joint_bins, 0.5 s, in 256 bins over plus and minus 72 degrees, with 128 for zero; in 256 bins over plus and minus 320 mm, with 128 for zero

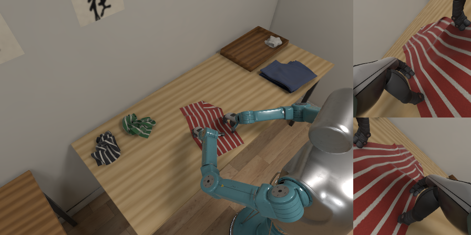R joints 54 24 -68 89 15 -78 75, 560 -133 15, 1 -1 -100, 97 -24 1, 65, tips 15 2 125, 21 82 126, 4 82 125. L joints 58 16 -64 71 27 -58 40, 607 71 15, 0 0 -100, -97 24 0, 56, tips 15 -11 124, 21 -82 125, 4 -83 125. Torso joints 298. Base. Camera 78 685 1223, 48 -40 -78, -66 -75 -2

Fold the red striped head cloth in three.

128 128 128 128 128 128 128 85 128 136 127 128 121 127 128 124 127 128 128 128 128 128 128 128 148 128 128 128 128 128 128 128 128 128 128 128 128 128
